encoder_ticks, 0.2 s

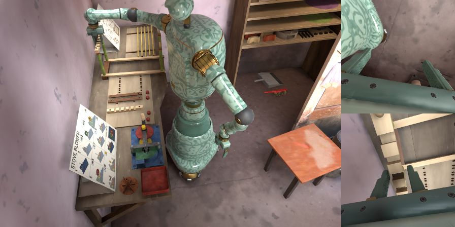R joints 86 65 -70 56 121 -120 -40, 486 -591 1060, -1 0 -100, -94 33 1, 38. L joints -24 62 -67 97 -14 -36 103, -22 361 636, 6 -4 -100, 8 100 -4, 110. Torso joints 376. Base. Camera 600 1134 2020, -24 -64 -73, -92 39 -4
3023,2784,1246,2683,3427,683,1592,38,1779,2750,1282,3154,1894,1640,3224,110,376,0,0,2048

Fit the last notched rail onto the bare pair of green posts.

3032,2784,1246,2683,3433,669,1600,38,1779,2750,1282,3154,1893,1641,3224,110,376,0,0,2048
